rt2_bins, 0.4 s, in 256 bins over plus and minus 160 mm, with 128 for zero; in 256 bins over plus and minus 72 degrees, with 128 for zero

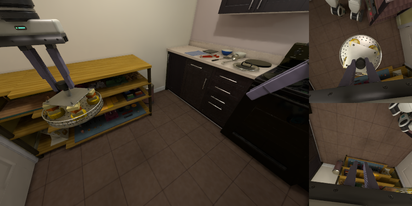R 408 -294 266, 38 29 -88, -61 80 0, 20. L 450 296 267, 0 0 -100, -38 93 0, 30. Base. Head 0 39. Camera 156 0 433, 78 0 -63, 0 -100 0

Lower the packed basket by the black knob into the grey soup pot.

0 127 128 128 128 128 128 215 128 128 128 128 128 128 220 148 128 124 128 128
